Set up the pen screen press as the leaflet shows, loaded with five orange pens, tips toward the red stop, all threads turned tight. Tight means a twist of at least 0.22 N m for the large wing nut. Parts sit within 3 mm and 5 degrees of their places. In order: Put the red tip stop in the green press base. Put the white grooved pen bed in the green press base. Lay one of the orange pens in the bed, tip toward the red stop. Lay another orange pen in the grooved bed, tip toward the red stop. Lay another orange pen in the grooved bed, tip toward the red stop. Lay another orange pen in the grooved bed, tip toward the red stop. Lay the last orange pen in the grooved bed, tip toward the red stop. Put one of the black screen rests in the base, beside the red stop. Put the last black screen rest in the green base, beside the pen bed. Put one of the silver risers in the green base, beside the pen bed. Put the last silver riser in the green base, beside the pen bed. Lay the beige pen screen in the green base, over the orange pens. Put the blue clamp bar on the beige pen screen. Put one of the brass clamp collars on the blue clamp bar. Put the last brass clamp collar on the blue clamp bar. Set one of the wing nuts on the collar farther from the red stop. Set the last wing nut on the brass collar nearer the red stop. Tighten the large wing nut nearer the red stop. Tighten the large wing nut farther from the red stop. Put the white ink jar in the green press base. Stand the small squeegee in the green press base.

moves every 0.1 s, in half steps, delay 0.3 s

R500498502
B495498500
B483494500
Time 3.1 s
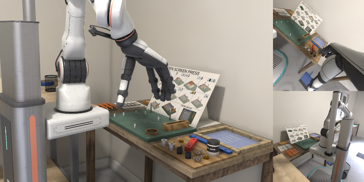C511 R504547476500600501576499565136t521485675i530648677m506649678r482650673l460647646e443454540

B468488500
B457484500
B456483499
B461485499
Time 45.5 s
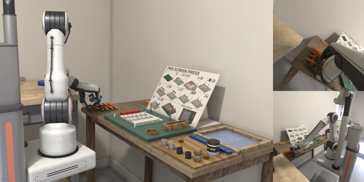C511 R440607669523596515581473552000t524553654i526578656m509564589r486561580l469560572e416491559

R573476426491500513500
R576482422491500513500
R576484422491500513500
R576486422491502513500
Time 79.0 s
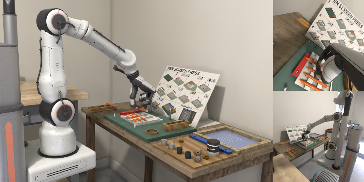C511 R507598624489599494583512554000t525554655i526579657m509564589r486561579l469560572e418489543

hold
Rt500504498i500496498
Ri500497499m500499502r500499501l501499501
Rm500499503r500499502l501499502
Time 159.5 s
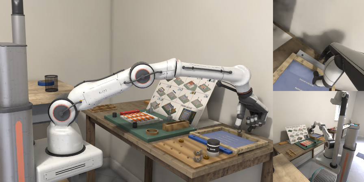C511 R627606573490599494583512554034t522528662i522605663m509562605r486557593l470555584e506540550

R496510500504496494500
R496508500
R496508500502498498500
R498510500
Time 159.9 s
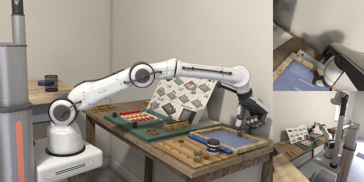C511 R627607573491599494583511555034t522528662i522605663m509562605r486557593l470555584e505539550

R498506498
R498504500t501503495i501497495
R498508500t502505492i502495493
R498510500
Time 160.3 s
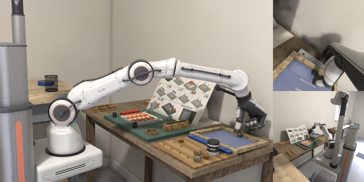C511 R627609573493600496582508557034t522528662i522605663m509562605r486557593l470555584e504537549

Rt499499502i500501500
Rt499505503i500494500m500500498r499500498l500501499
Rt500514500i502486497m500500495r500500496l500500496
Rr500500496l501500496
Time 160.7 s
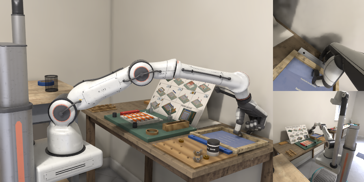C511 R627612573493600496582508557029t524531656i523602657m509562605r486557593l470555584e504537549

Rt501514495i502487495m500500495r500500496l501501496
Rt501514494i502487494m500500496r500500496l501501496
Rt501515494i502486494m500500496r500500496
R496496500m500500496r500501496l500501497
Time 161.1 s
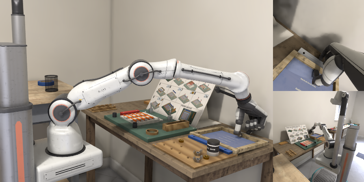C511 R627611573493600496582508557028t522532659i523601658m509562601r486557590l470555581e504537549

R496488500t501516495i502485495m500500496r499501497l500501497
R496476500
R496460498t502517494i503484494m500501497r499501497l500501498
R485438489
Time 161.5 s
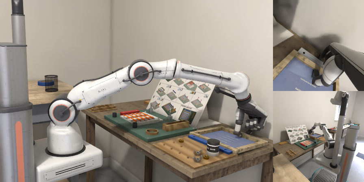C511 R627612573494600496582508557028t523532658i523601657m509562596r486557585l470557577e504537549

R470420480t501519494i503483493m500501497r500502498l500501498
R447420466
R426434455i503482493r500502498
R412450452
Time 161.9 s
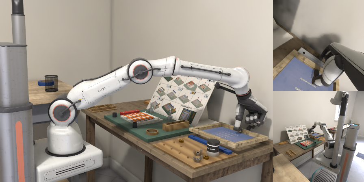C511 R626605572494600496582507557028t524532658i524601657m509563592r486558582l469558574e503534549

R405458457
R397470470
R395476486
R392484510498500504500
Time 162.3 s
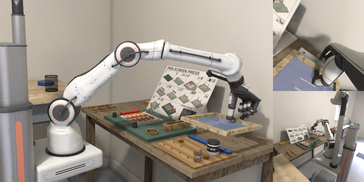C511 R613590563495600496582506557028t523532658i524601657m509563590r486560580l469559573e489516545

R394488530
R402494551498500504500
R411498565498500502500
R419500574
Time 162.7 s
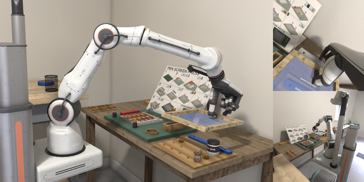C511 R590586560495600496582506557028t523532658i524601657m509563590r486560580l469559573e468500545

R426500578500500504500
R430500581
R430502587500502502500
R436502589
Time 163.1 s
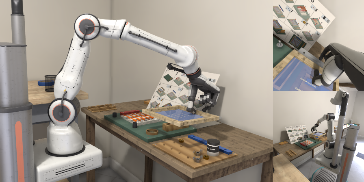C511 R571585573496600496583505556028t523532658i524601657m509563590r486560580l469559573e449493549

R437502591
R440502589
R441502593502500502500
R443502593
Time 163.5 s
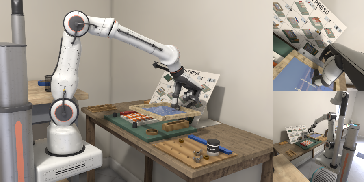C511 R556586592496600496583506555028t523532658i524601657m509563590r486560580l469559573e438490550

R445502590
R447502590502502502500
R450502584
R463502563
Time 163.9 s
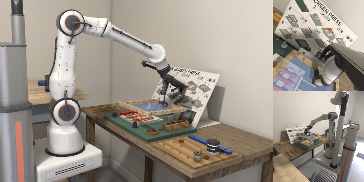C511 R544587612496600496584505555028t523532658i524601657m509563590r486560580l469559573e432490551

R475500542
R487498519
hold
hold
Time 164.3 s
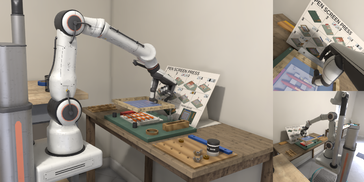C511 R534588629496600496584505554028t523532658i524601657m509563590r486560580l469559573e432490552

hold
hold
hold
R500498498
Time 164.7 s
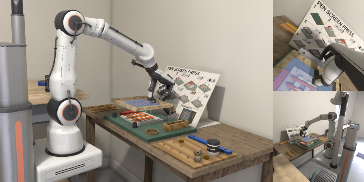C511 R532588632496600497584505554028t523532658i524601657m509563590r486560580l469559573e432490552

R502498498
hold
R500498498
hold
hold
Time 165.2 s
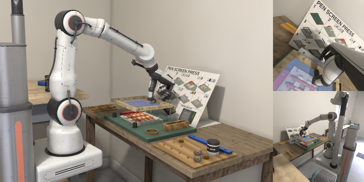C511 R532588632496600497584505554028t523532658i524601657m509563590r486560580l469559573e432490552

R498510498500500500500
R498520496502498500500
R498522496
R500516498502500500500
R500522498
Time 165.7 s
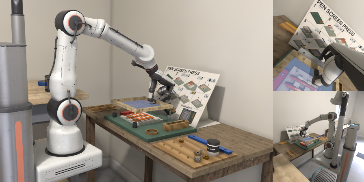C511 R532590632496600498584505554028t523532658i524601657m509563590r486560580l469559573e432490553

R500530498
R500534498
R498532498
R498522498
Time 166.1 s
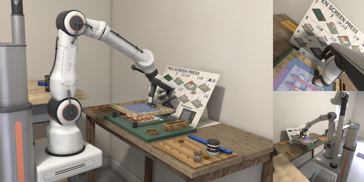C511 R532596631497600499584503554028t523532658i524601657m509563590r486560580l469559573e433490553

R500510500
hold
hold
hold
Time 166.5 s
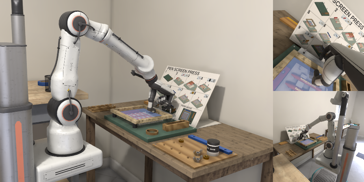C511 R532602631497600499584503554028t523532658i524601657m509563590r486560580l469559573e435490555

R498500498500500500500t500510497i501490497
R498498498t499500500i500499500
R498494498t500499502i500501502
R500490498t499498504i499502504
R502480500t501498504i499502504
R504472502t502499503
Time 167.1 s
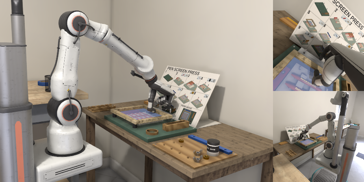C511 R532602632497600499584503554028t523532658i523601657m509563590r486560580l469559573e435490555

R516466505t499500501i500500501
R530466502498500500500t498500500i500500501m500499506r500499502l500499502
R540478473t498499499i500501501m500499508r500497509l501497508
R544488441t501501494i501498495m500499515r500497513l501497512
